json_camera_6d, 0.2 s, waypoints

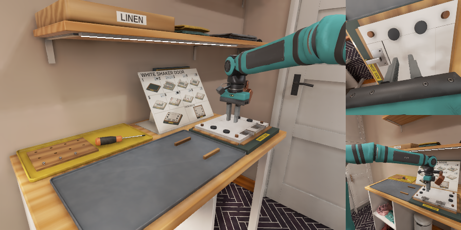R 257 16 861, 0 95 30, -70 -22 68, 24. Base. Camera 352, 1 -95 -30
{"arm": {"position": [0.257, 0.016, 0.861], "rotation": [-0.715, 0.207, -0.667, -0.699, -0.218, 0.681], "gripper": 0.024}, "base": [0.000, 0.000, 0.000]}

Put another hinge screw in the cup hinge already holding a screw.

{"arm": {"position": [0.183, 0.024, 0.838], "rotation": [-0.715, 0.201, -0.670, -0.699, -0.221, 0.680], "gripper": 0.024}, "base": [0.000, 0.000, 0.000]}
